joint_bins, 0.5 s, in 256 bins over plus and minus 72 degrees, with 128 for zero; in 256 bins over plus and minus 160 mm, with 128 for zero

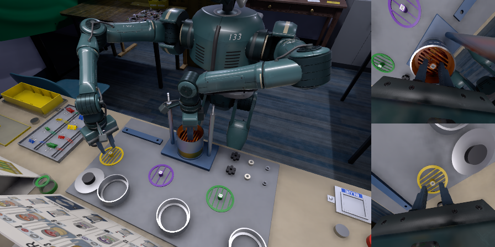R joints 104 41 -122 83 -76 69 -31, 530 -272 63, 1 0 -100, 92 -38 1, 30. L joints 109 14 -110 104 -75 72 17, 388 4 117, 0 0 -100, -92 -39 0, 26. Torso joints 348. Base. Camera 859 208 672, -64 -30 -70, -41 91 -2

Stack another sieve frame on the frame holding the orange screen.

128 128 128 128 128 128 128 69 128 131 135 105 134 142 86 54 128 128 128 128
